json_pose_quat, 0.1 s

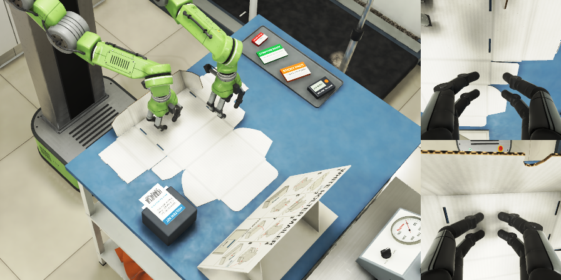R 509 -52 20, 1 12 -99, 4 99 12, 24, tips 18 -19 146, 18 20 147, -18 20 147, -18 -20 146. L 638 92 76, 10 -1 -99, 4 100 0, 40, tips 18 28 146, 18 -28 147, -18 -29 147, -18 28 147. Base. Camera 1257 -805 1581, -32 43 -84, 73 68 7
{"right": {"position": [0.509, -0.052, 0.020], "rotation": [0.002, 0.021, 0.998, 0.059], "gripper": 0.024, "thumb": [0.018, -0.019, 0.146], "index": [0.018, 0.020, 0.147], "middle": [-0.018, 0.020, 0.147], "ring": [-0.018, -0.020, 0.146]}, "left": {"position": [0.638, 0.092, 0.076], "rotation": [0.052, 0.022, 0.998, -0.001], "gripper": 0.040, "thumb": [0.018, 0.028, 0.146], "index": [0.018, -0.028, 0.147], "middle": [-0.018, -0.029, 0.147], "ring": [-0.018, 0.028, 0.147]}, "base": [0.000, 0.000, 0.000]}

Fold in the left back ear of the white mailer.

{"right": {"position": [0.506, -0.053, 0.000], "rotation": [-0.001, 0.019, 0.998, 0.068], "gripper": 0.036, "thumb": [0.016, -0.031, 0.149], "index": [0.018, 0.021, 0.147], "ring": [-0.018, -0.029, 0.150]}, "left": {"position": [0.634, 0.100, 0.072], "rotation": [0.051, 0.022, 0.998, -0.039], "thumb": [0.018, 0.027, 0.147], "index": [0.018, -0.029, 0.147], "ring": [-0.018, 0.029, 0.147]}}
